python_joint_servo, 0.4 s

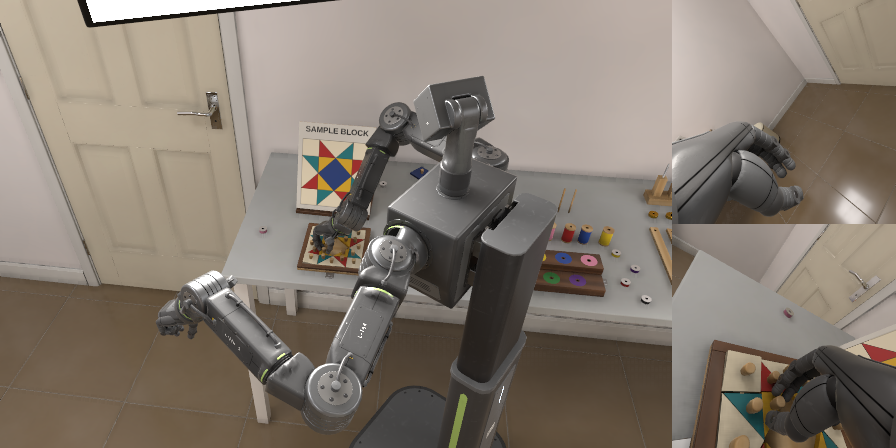R joints 90 18 -125 115 37 -75 122, 448 -34 29, 0 0 -100, 99 -10 0, 15, tips 12 24 104, 20 51 104, 5 54 105, -9 34 51, -18 34 46. L joints 106 114 -92 118 80 -68 17, 360 520 248, 1 0 -100, -98 -21 -1, 17, tips 13 -25 104, 20 -54 105, 5 -54 105, -8 -33 56, -18 -33 50. Torso joints 770. Base. Camera -379 920 1200, 48 -59 -65, -78 -63 -1
right.servo_j([1.577, 0.314, -2.186, 2.006, 0.645, -1.304, 2.136])
right.gripper.move(0.015)
right.move_thumb(0.012, 0.024, 0.104)
right.move_index(0.020, 0.051, 0.104)
right.move_middle(0.005, 0.054, 0.105)
right.move_ring(-0.009, 0.034, 0.051)
right.move_little(-0.018, 0.034, 0.046)
left.servo_j([1.850, 1.988, -1.602, 2.061, 1.393, -1.195, 0.297])
left.gripper.move(0.017)
left.move_thumb(0.013, -0.025, 0.104)
left.move_index(0.020, -0.054, 0.105)
left.move_middle(0.005, -0.054, 0.105)
left.move_ring(-0.008, -0.033, 0.056)
left.move_little(-0.018, -0.033, 0.050)
torso.move(0.770)
base.move(0.000, 0.000, 0.000)

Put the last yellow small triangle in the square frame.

right.servo_j([1.589, 0.317, -2.178, 2.013, 0.659, -1.308, 2.129])
right.gripper.move(0.020)
right.move_thumb(0.013, 0.024, 0.104)
right.move_index(0.020, 0.058, 0.105)
right.move_ring(-0.009, 0.033, 0.054)
right.move_little(-0.018, 0.034, 0.048)
left.servo_j([1.850, 1.988, -1.603, 2.059, 1.393, -1.194, 0.295])
left.move_thumb(0.013, -0.024, 0.105)
left.move_index(0.019, -0.055, 0.105)
